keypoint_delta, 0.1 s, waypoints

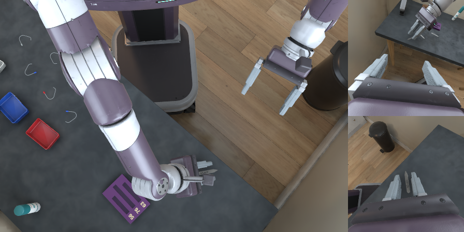R 86 857 21, 62 77 12, 18 1 -98, 30. L 220 749 196, -39 63 -67, -87 -1 50, 94. Camera 882, 0 98 20, 100 0 0

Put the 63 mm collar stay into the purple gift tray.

R501505501499502492497502504 L500500500499500500499499500
